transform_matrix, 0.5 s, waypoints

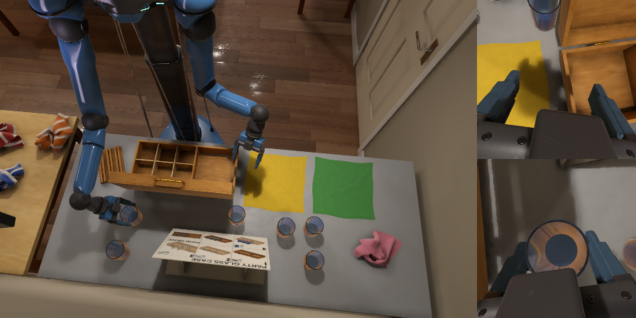R 594 -119 918, 5 57 -82, 100 -9 0, 75. L 389 374 1015, 52 -23 -82, -42 -91 -1, 94. Base. Camera 905 342 2255, -39 0 -92, 1 100 0
right matrix: 0.074 0.996 0.052 0.594 0.815 -0.091 0.572 -0.119 0.575 -0.001 -0.819 0.918; gripper: 0.075
left matrix: 0.741 -0.419 0.524 0.389 -0.349 -0.908 -0.233 0.374 0.574 -0.010 -0.819 1.015; gripper: 0.094
base: 0.000 0.000 0.000

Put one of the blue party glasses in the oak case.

right matrix: 0.237 0.957 0.167 0.550 0.785 -0.290 0.548 -0.235 0.572 0.001 -0.820 0.956; gripper: 0.069
left matrix: 0.741 -0.419 0.525 0.388 -0.349 -0.908 -0.232 0.374 0.574 -0.011 -0.819 1.015
